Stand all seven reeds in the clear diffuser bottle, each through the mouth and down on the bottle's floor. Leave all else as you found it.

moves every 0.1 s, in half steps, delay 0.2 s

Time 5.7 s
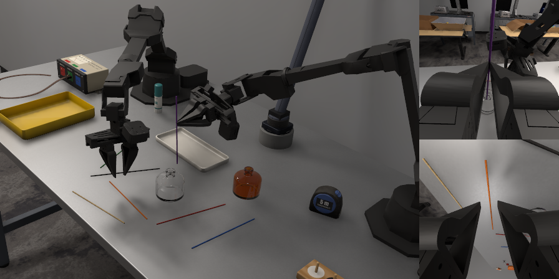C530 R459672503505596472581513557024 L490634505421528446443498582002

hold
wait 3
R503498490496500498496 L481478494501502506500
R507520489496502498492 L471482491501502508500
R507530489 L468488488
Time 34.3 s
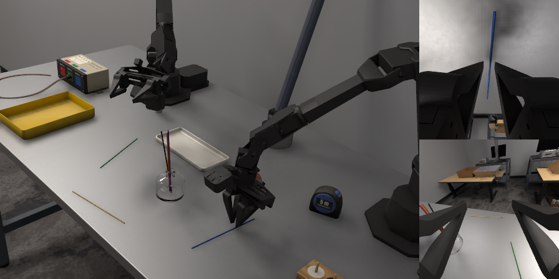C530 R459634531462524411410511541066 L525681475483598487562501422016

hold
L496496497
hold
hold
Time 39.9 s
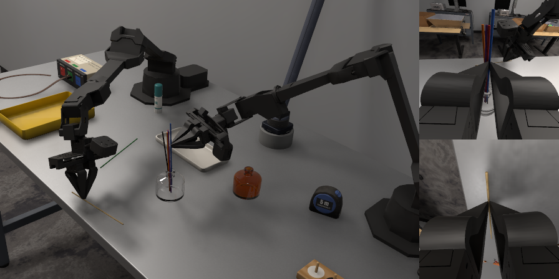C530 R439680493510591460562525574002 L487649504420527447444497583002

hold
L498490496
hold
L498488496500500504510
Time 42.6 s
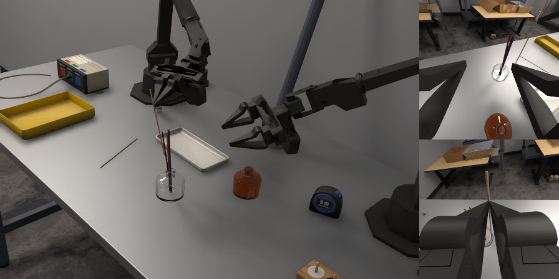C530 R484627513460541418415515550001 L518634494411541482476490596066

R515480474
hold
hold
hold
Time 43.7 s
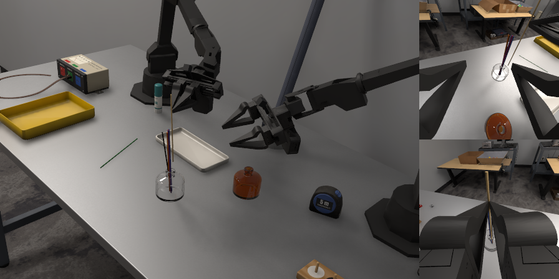C530 R492628508464534413408506540001 L518634494411541482476490597066

R492494485494500499500
R495500491496500498500
R500502496
R500506500
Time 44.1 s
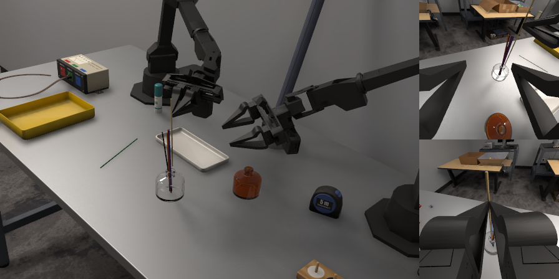C530 R492629505465534413408506540001 L518634494411541482476490597066

R500512502
R502516502
R502522502
R502526502
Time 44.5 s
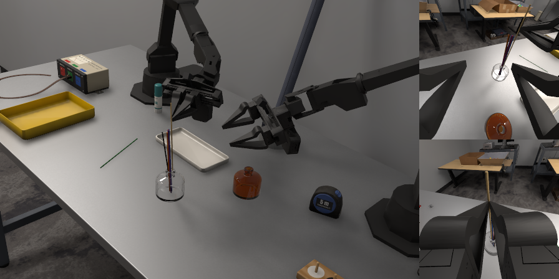C530 R492632505465534413408507540001 L518634494411541482476490597066

R504518502
R504506502498498502500
hold
hold
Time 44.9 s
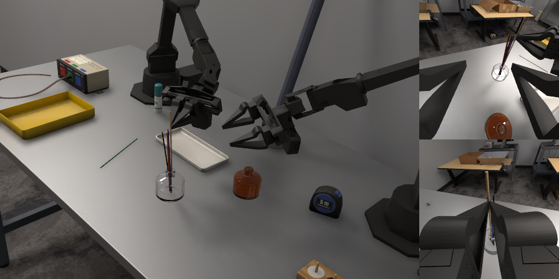C530 R492638505464534413409507540001 L518634494411541482476490597066

hold
R498504500498500498500
R492522499500500496500
R490532499
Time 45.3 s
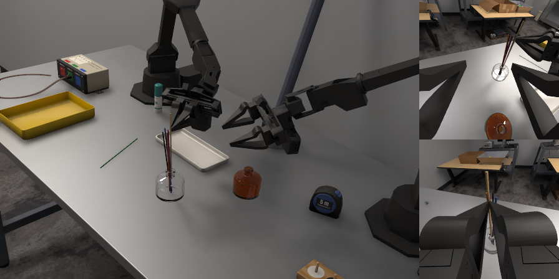C530 R492639506464534413408506540001 L518634494411541482476490597066

R488532499500500496500
R488524497
R492516499
hold
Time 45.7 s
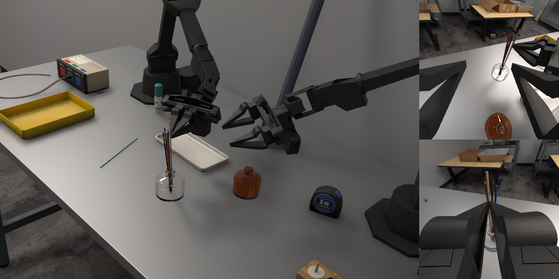C530 R492644506465536413408508540001 L518634494411541482476490597066

R496496498
hold
hold
R496486497498502498510
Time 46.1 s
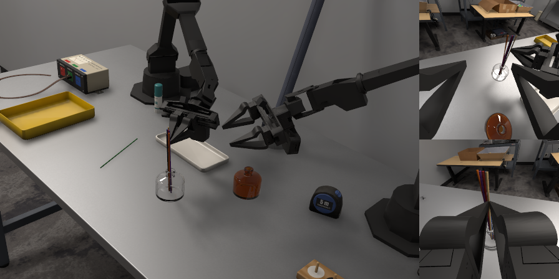C530 R492648506466536413408508540001 L518634494411541482476490597066

R496486497498502498508
hold
hold
hold
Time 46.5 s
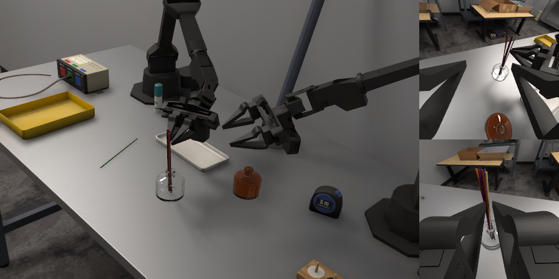C530 R491648506465537414409508540009 L518634494411541482476490597066

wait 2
R502472504494500499500
R510462515494502497500
R510460531493504489500
R509456545493508477500
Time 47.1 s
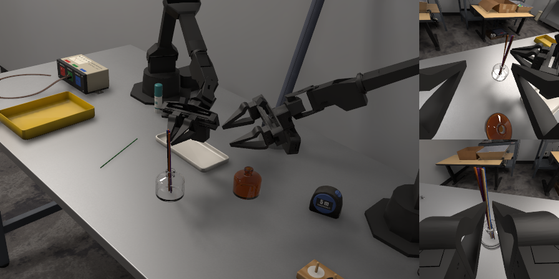C530 R491649506465537414409508540009 L518634494411541482476490597066

R495464563490528449500
R473480576490550419515
R455492580488570401500
R445498577489580393500
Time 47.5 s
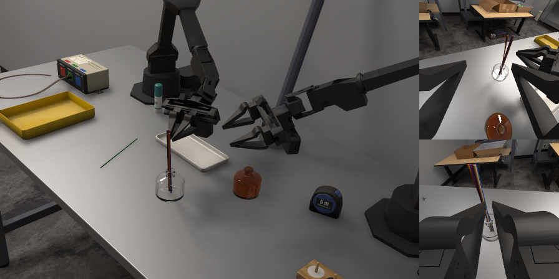C530 R492648512464541416413518545009 L518634494411541482476490597066

R434504572487590395500
R426508567488596397500
R427512567488602401500
R431514565489604405500
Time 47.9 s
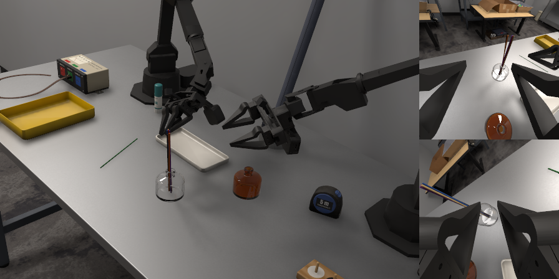C530 R485652525460559430459557571024 L518634494411541482476490597066

R433512564487606409500
R433512562488608413500
R433510562488612417500
R435510560490614421500
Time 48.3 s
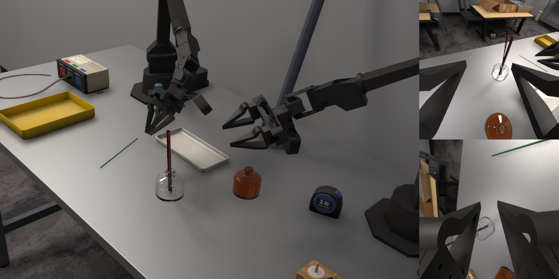C530 R474658535462578450535562570024 L518634494411541482476490597066

R437510560491618425500
R440512558493620426500
R440522556498622430500
R443532549502616435500
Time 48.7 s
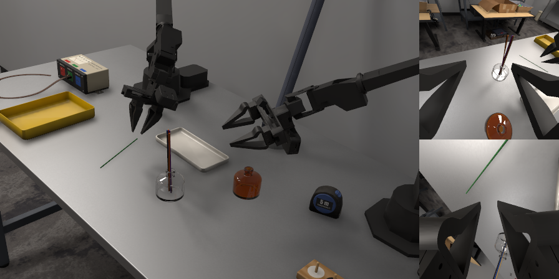C530 R464664546474591468590535526024 L518634494411541482476490597066

R454534536504586453500
R468532520507552473500
R485524510
R496510502
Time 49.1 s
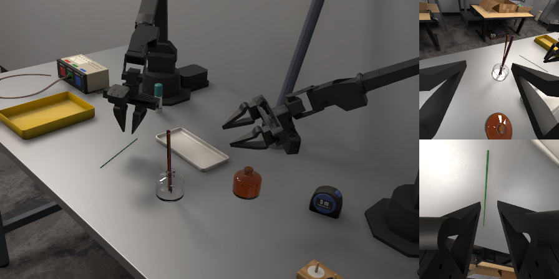C530 R455669554491598480594502466024 L518634494411541482476490597066

hold
hold
R500516498500502498496
R504536500500502498492
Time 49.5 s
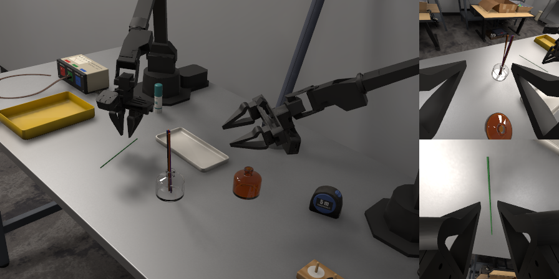C530 R453673555494599484591498458024 L518634494411541482476490597066

R502546500
R500542498
R500528496
R500516496498502500484
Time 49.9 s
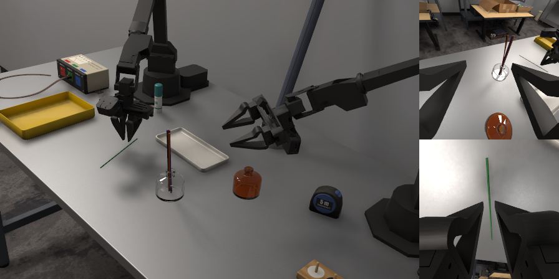C530 R454678556495599485590498457016 L518634494411541482476490597066

L500480496
R500498496
R500496496498500500500
hold
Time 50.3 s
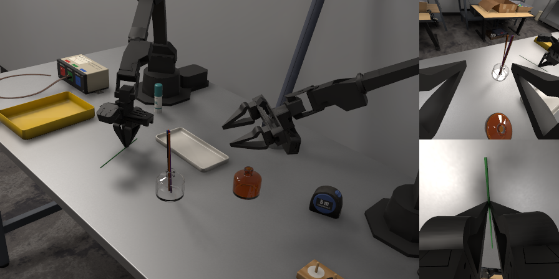C530 R454682555495599485590498457002 L518634494411541482476490597066

hold
R503470492493486509500
R506442485486470520500
R517410478482438536500
R530388466478412553500
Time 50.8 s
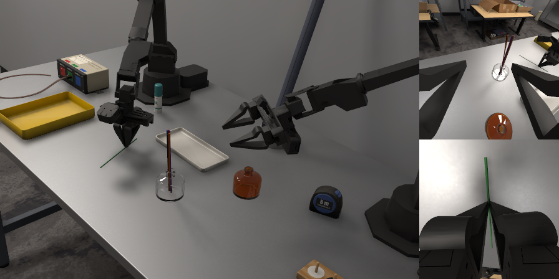C530 R454681556494599485591500459002 L518634494411541482476490597066

R543386459480396565500
R549390454483390573500
R552394447485388576500
R555396441487390580500
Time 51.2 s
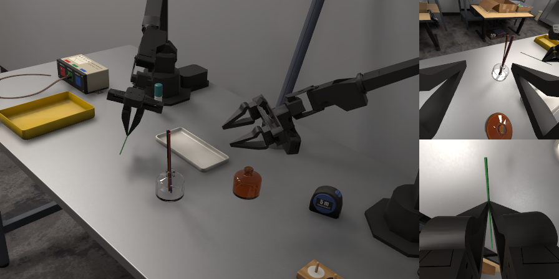C530 R458668551477593471597525503002 L518634494411541482476490597066

R557398439488394584500
R561398436490398586500
R565404434491400592500
R567412434493404593500
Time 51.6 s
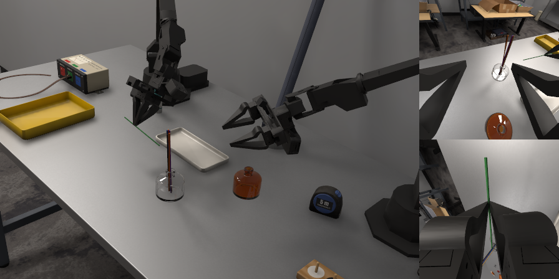C530 R466656543463578450560561552002 L518634494411541482476490597066

R568414429494406597500
R568416429494410603500
R569418423493416608500
R571418419491420610500
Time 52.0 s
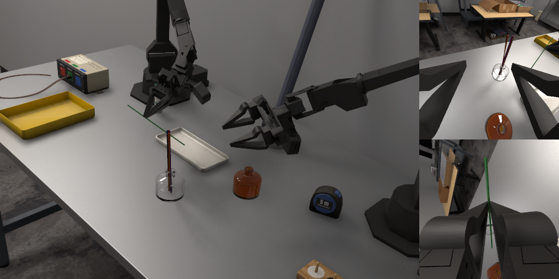C530 R475645534460558429489574567002 L518634494411541482476490597066

R570418415489426612500
R568422413487432612500
R560434412486444602500
R552448415486456588500
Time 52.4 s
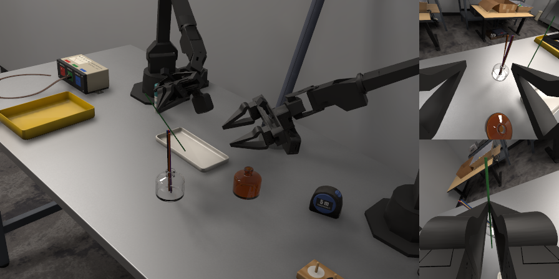C530 R484636523467534412425546547002 L518634494411541482476490597066

R534464429487472558500
R514476446
hold
hold
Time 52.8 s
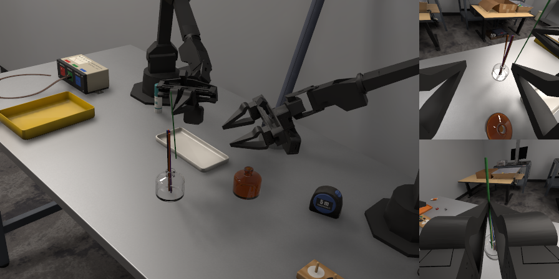C530 R492632511478518404403509524002 L518634494411541482476490597066

hold
hold
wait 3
R496474480494502501500
R493476473
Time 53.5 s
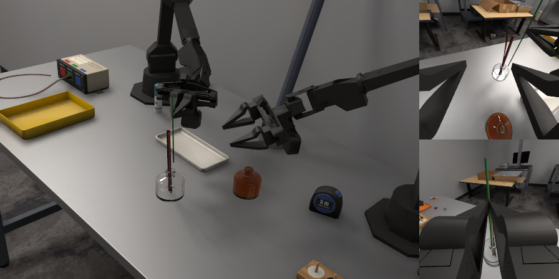C530 R492633509478516404403506523002 L518634494411541482476490597066

R492480469
R491486475
R490494485
R493500493496500500500
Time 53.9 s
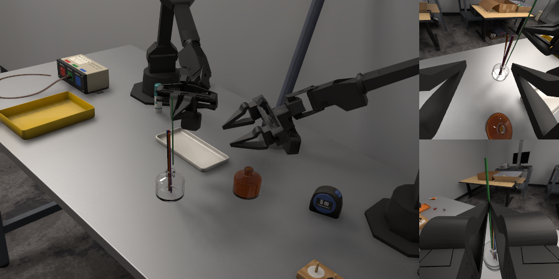C530 R492633506478516404403505523002 L518634494411541482476490597066

R496500498
R498504502
R498510502
R498514500498500500500
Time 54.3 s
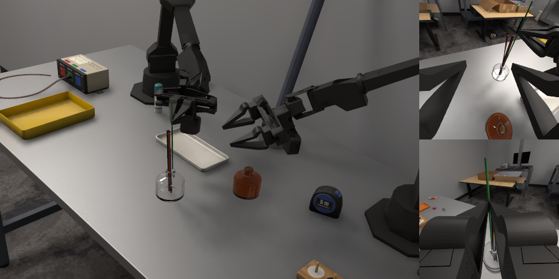C530 R492635505478516404403505523002 L518634494411541482476490597066

R500522500
R502526500498500500500
R500518500
R500506500
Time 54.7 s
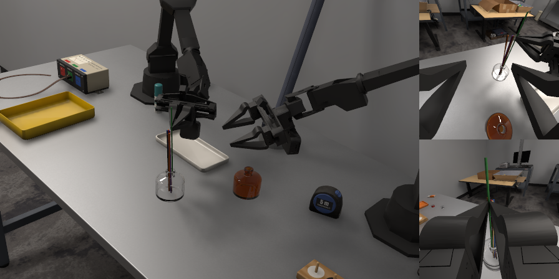C530 R492640505478517404403505523002 L518634494411541482476490597066

hold
hold
hold
R498504498498502498500
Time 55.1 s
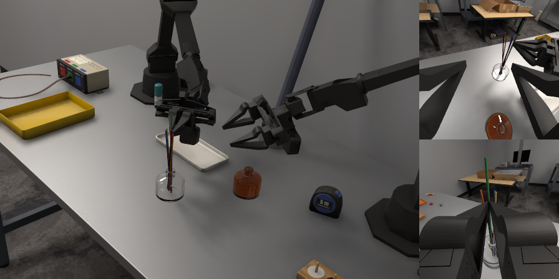C530 R492643506478517404403505524002 L518634494411541482476490597066

R496522498500502496500
R494532499502502496500
R494530501
R494522499
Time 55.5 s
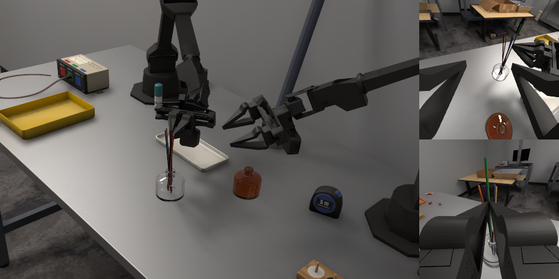C530 R492647505477518404403506524002 L518634494411541482476490597066

R494514499
hold
hold
hold
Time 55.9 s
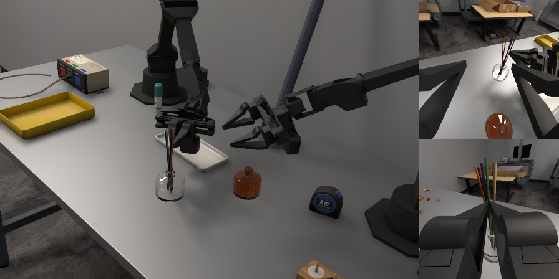C530 R492652506477519405403506524002 L518634494411541482476490597066

R496488498
R496488498498500500510
R496488498498500500508
hold
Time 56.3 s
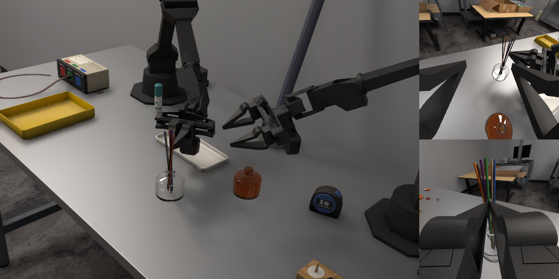C530 R492652506477519405403506524002 L518634494411541482476490597066

hold
hold
hold
hold
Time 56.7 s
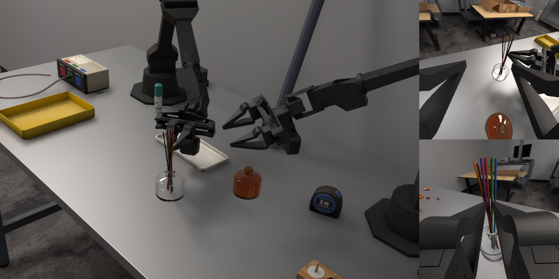C530 R492652506478520405403506524009 L518634494411541482476490597066

R500472504494500499500
R506460513494500497500
R507452527494498497500
R509442545494496497540
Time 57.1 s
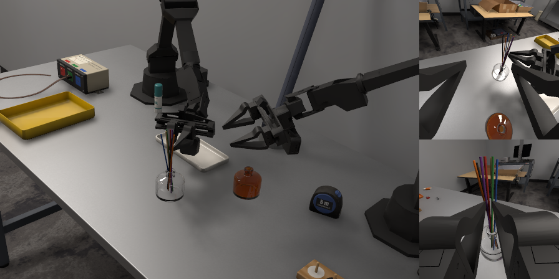C530 R492653506478520405403506524009 L518634494411541482476490597066

R508430580496494498540
R501418609496492500540
R483402623492494499540
R464394617488496497534
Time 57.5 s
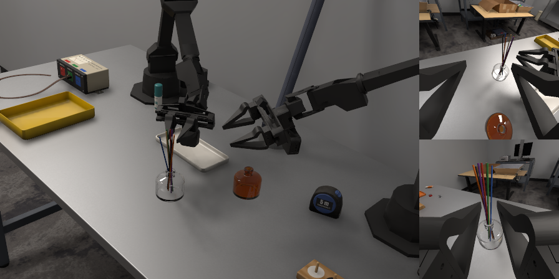C530 R492650514479522405403505523027 L518634494411541482476490597066

R459406592
R465424563487500495500
R476448535
R484464516
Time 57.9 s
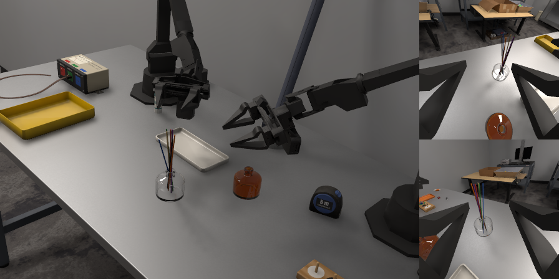C530 R488638532482519404402507520063 L518634494411541482476490597066

R491472507494502499500
hold
hold
hold
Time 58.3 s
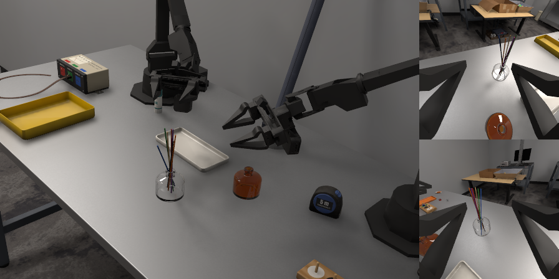C530 R486635535482518403402507520066 L518634494411541482476490597066

hold
hold
hold
hold
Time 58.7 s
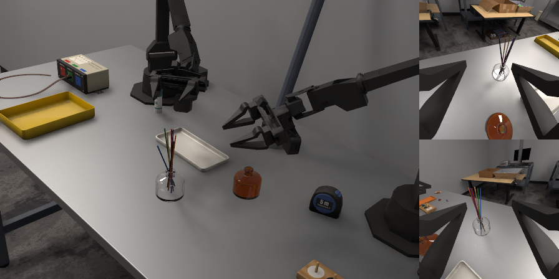C530 R486635535481519404402508520066 L518634494411541482476490597066

hold
hold
hold
